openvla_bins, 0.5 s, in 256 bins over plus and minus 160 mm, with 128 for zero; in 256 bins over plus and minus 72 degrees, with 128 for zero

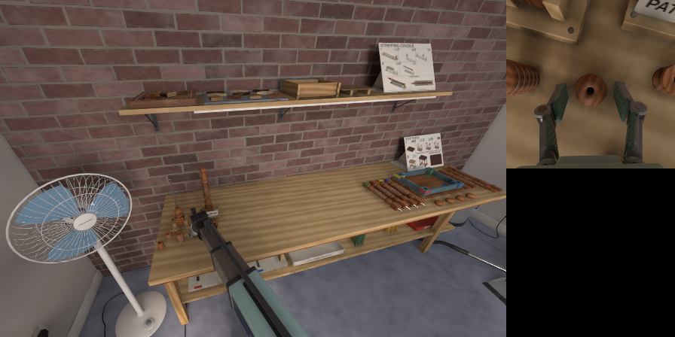R -308 361 1065, -27 53 80, 84 -28 47, 61. Base. Camera 872, 0 -86 -51

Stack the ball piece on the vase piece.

128 128 128 128 128 128 58 128 128 128
